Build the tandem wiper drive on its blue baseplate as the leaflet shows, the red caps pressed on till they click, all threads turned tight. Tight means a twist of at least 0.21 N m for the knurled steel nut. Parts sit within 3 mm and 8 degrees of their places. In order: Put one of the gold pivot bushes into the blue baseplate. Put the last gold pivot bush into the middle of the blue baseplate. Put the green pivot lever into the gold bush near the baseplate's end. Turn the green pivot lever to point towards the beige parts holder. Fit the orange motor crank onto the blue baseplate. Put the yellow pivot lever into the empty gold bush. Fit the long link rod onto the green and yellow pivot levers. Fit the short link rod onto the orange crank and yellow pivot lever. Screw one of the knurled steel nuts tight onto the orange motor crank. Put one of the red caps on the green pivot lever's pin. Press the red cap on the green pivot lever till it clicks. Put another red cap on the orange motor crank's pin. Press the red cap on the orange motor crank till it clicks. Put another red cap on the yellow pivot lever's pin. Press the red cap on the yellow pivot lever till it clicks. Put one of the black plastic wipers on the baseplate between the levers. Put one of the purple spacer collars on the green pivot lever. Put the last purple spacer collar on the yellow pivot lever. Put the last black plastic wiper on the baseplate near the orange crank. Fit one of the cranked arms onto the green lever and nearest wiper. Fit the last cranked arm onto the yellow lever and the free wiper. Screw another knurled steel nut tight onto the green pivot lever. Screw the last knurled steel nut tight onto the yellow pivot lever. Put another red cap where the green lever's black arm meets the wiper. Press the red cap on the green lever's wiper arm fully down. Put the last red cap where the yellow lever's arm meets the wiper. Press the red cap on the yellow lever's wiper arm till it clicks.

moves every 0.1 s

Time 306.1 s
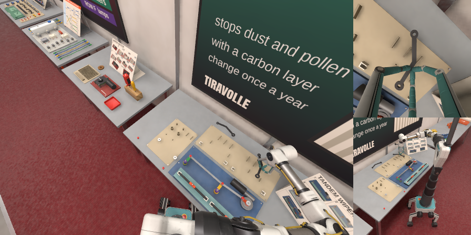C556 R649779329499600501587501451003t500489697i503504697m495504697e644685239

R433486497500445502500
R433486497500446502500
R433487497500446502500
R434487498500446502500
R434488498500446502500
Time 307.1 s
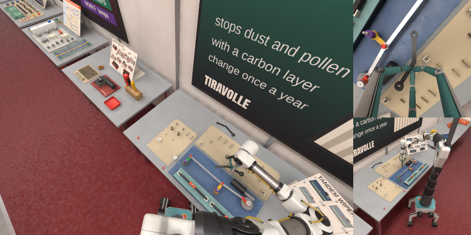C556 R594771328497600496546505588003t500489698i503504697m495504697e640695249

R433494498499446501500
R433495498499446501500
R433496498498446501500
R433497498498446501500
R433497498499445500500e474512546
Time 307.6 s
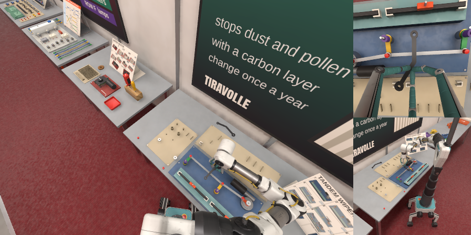C557 R567769327501600493470507595003t500489698i503504697m495504697e630706265

R433498497499445500500e475504549
R433498497499445500500e475494554
R433499497499446500500e472489556
R433499497499446500500e468487556
R437499496500449499500e466486553
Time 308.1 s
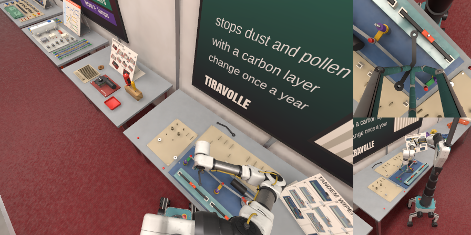C557 R540769326507600495411508544003t500489698i503504697m495504697e618706288

R443499496500453499500e467483549
R453499497500461500500e471486538
R466501498499472500500e478492525
R478503498499483500500e486498512
R489502498500491500500
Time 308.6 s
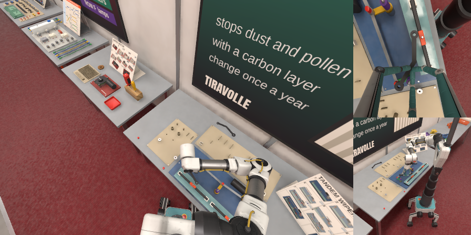C557 R524770325510600498400510499003t500489698i503504697m495504697e606701304

hold
hold
hold
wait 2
R498500499
R497500500
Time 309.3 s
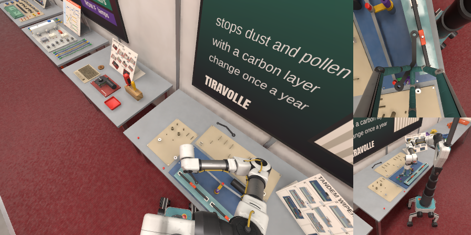C557 R524771325509600499400509497003t500489698i503504697m495504697e605702304

hold
hold
R499499499
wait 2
R492498497497501498500e493492511
R485498496494501496500e483486521
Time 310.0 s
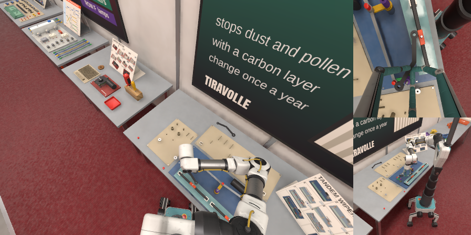C557 R522771325510599497401510497003t500489698i503504697m495504697e604701305

R482499496492501496500e479484524
R484501497493501496500e482487519
R490502497e489492511
hold
hold
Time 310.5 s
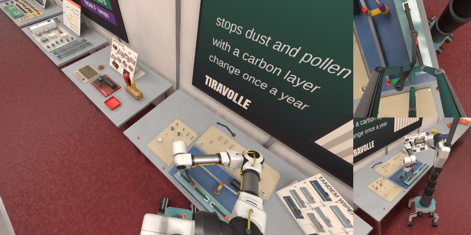C557 R518771323514598490401514497003t500489698i503504697m495504697e597697312

hold
R500499499
hold
R500499499
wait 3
R499500499
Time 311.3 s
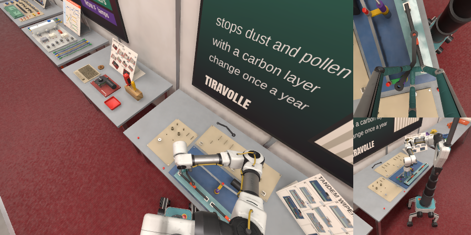C557 R519771323514598490401514497003t500489698i503504697m495504697e598697312

R498502499
R498504499
R498505499
R498506499
R499506499
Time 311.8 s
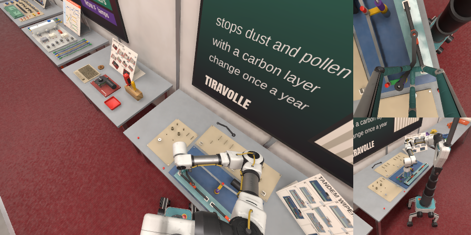C557 R518773323514598490401514497003t500489698i503504697m495504697e597697312

R499505499
R499504498
R499503498
hold
hold
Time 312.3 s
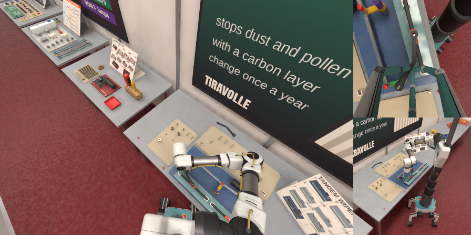C557 R518775323514598490401514497003t500489698i503504697m495504697e597698311

hold
R499499499
R499501498502500500500
R500502497504500501500
R500504497504500501500
R500504497503500501500
R499505498
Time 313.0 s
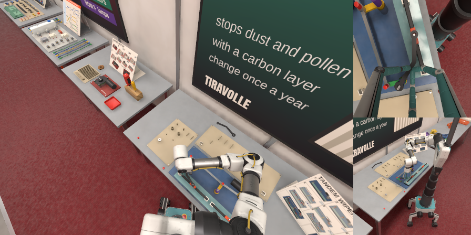C557 R519776323513599493401513498003t500489697i503504697m495504697e598699310

R498505499
hold
hold
R499500499
hold
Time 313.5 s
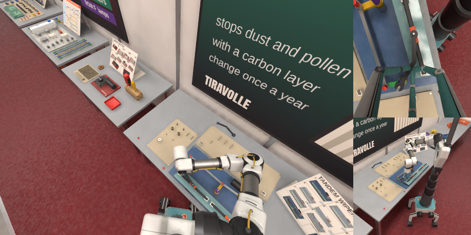C557 R518778323513599494401513498003t500489697i503504697m495504697e598700310

hold
Rt500515494i482487490m517489491
Rt500504498i496495496m504496497
Rt500492501i512504501m489504502
Rt500488502i518508502m484508503
Rt500486503
Rt500491502
Rt500498500
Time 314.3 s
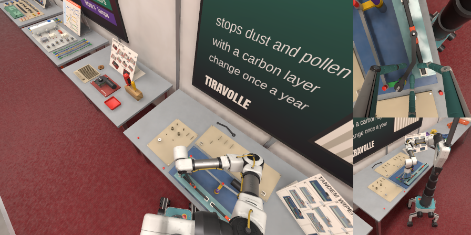C557 R518778323513599494401513498035t500475700i520512699m480512700e598700310

Rt500501500
Rt500502500
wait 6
R498499499
hold
hold
hold
R499489499
R499479499
R499473500
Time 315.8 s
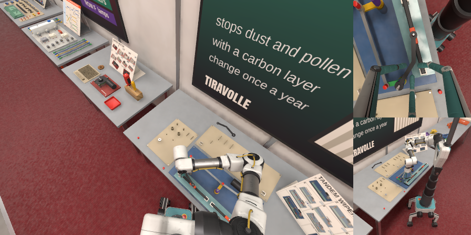C557 R518775323513599494401513498035t500476700i521512699m480512700e598699310

R499474500
R499483499
R499491499
hold
hold
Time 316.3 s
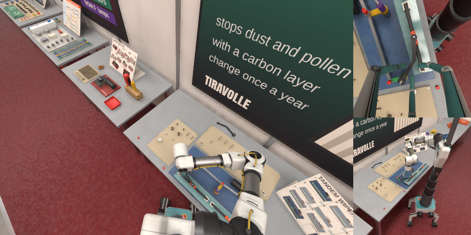C557 R518769323513599494401513498035t500476700i521512699m480512700e599696312

hold
B503502504
B512509514
B524519528
B535529542
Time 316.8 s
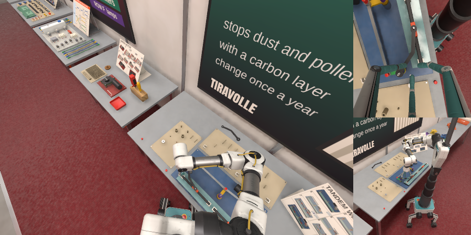C556 R515769324512599494401512498035t500476700i521512699m480512700e596697310

B542535551
B545537554
B543535552
B537530546
B528521535
